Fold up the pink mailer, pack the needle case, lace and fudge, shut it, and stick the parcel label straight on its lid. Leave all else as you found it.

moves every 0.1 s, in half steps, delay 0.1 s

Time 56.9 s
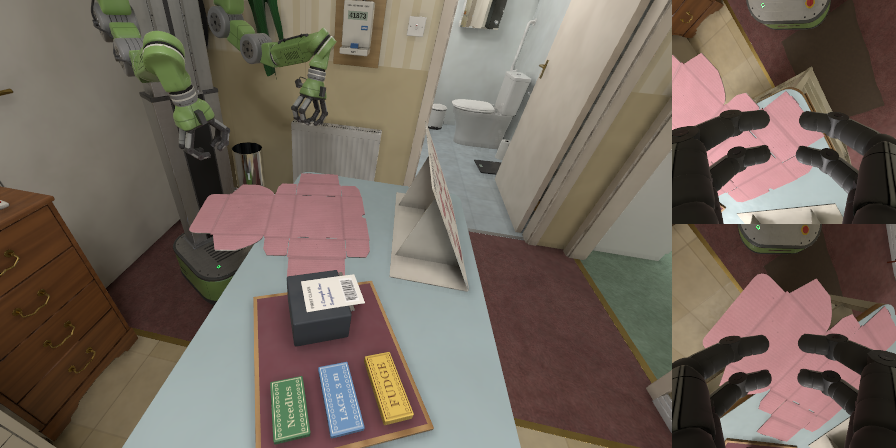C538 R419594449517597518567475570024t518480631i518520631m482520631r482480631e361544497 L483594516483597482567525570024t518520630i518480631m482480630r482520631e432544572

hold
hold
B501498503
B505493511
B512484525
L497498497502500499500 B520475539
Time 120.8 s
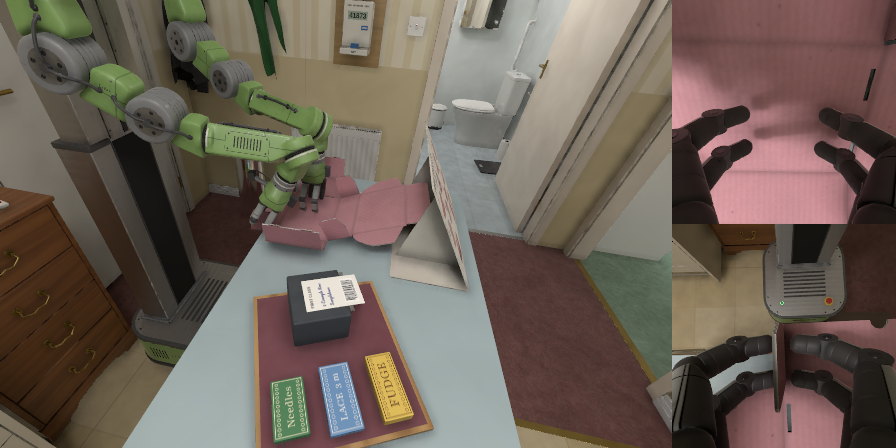C538 R456631419456589508520501598014t519485630i518514630m482514630r482486630e409557413 L491634449499600500519500598062t519539640i518461640m482461640r482539640e428553490

R450502507495500473500e450518501 L498542504e506516498
R436502509494498466500m500501500 L492540507r500500501
R436502509494498463500 Lt500500502i500499502
R439504506494498466500 Lm500499502r500500502
R449502505494498468500 Li500498503
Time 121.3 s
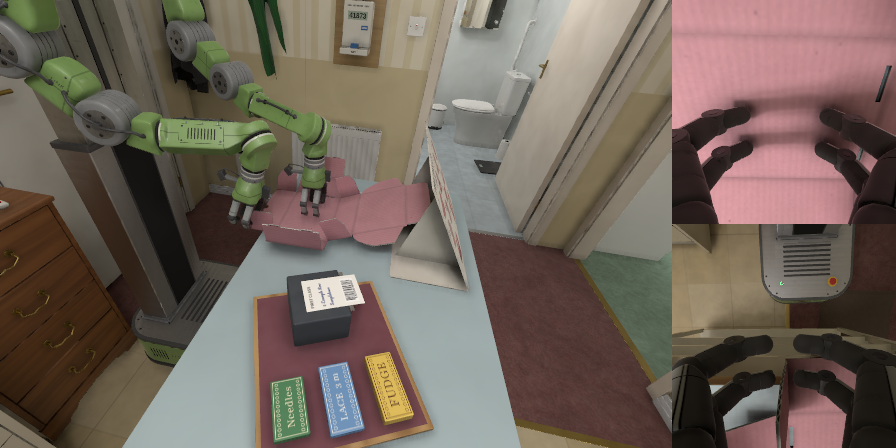C538 R443631421480598504520500598016t519484630i518516630m482516630r482484630e384560413 L492636448501600500519500598061t519539638i518462638m482462639r482539639e430555489

R469502504496498480500 Lt499500503
R489502502 Lm500498502
Re492524499 Li500497503
R504502499501500502500t500503500i500497500m500497500r500502500 Lr500500502
Rt500505500i500495500m500495500r500505500 Lm500497502
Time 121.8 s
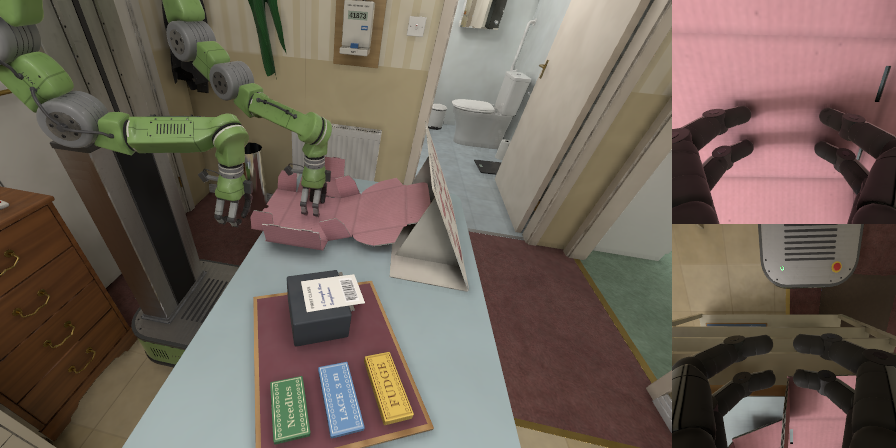C538 R437632422492600501519500598016t519484630i518516630m482516631r482484630e367561411 L492636448501600500519500598061t518539639i518462639m482462639r482539640e430555488

Lt499500503i500496503r500500502
Rt500504500i500495500m500495500r500505500
Rt500503500i500495500m500495500r500505500
Rt500503500i500495500m500495500r500505500 Lt499500502m500497502
Rt500503500i500495500m500495500r500505500 Lt500499502i500495503
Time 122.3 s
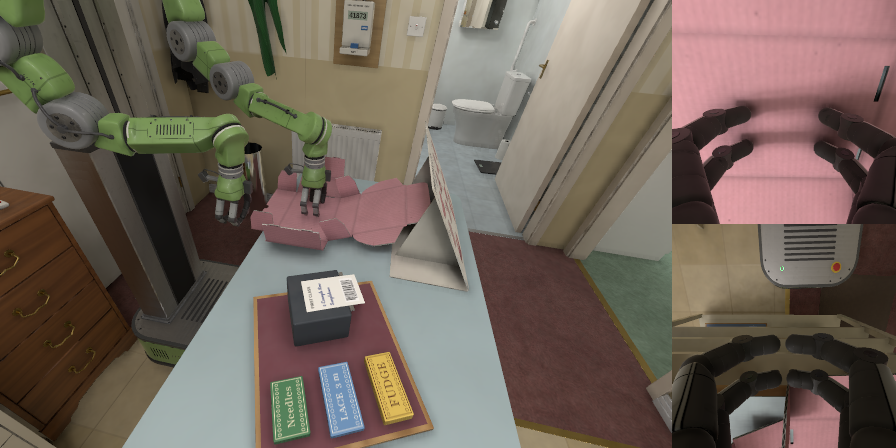C538 R437631422492600501519500598001t519491630i518508631m482508631r482492630e367562411 L492636448501600500519500598060t518539640i518462640m482462640r482539640e430555488

Rt500504500i500496500m500496500r500504500 Lm500496502
Rt500504500
Rt500501499i500497498m500497498r500503498 Lt499499501m500496501
Rt500502498i500495497m500495497r500505497 Li500495502r500501500
Li500494502
Rt500502499 Lm500496501
